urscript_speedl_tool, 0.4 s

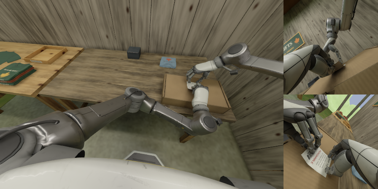R 341 436 455, -2 100 7, -98 -3 21, 34, tips 14 26 135, 25 76 135, 6 76 135, -11 76 132. L 325 431 373, 16 57 80, -10 82 -56, 0, tips 18 -44 133, 26 -56 135, 7 -57 134, -11 -47 60. Base. Head 9 52. Camera 536, 0 79 62, 100 0 0

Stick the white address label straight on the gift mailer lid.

speedl(in_tool([0.003, 0.001, 0.014, 0.00, 0.00, 0.00]), a=5) # right
rq_move(171) # right
set_thumb([0.000, 0.000, 0.000]) # right
set_index([0.000, 0.000, 0.000]) # right
set_middle([0.000, 0.000, 0.000]) # right
set_ring([0.000, 0.000, 0.000]) # right
speedl(in_tool([0.000, 0.000, 0.000, 0.00, 0.00, 0.00]), a=5) # left
rq_move(255) # left
set_thumb([0.000, 0.000, 0.000]) # left
set_index([0.000, 0.000, 0.000]) # left
set_middle([0.000, 0.000, 0.000]) # left
set_ring([0.000, 0.000, 0.000]) # left
set_base([0.000, 0.000, 0.000])
set_head([0.00, 0.00])
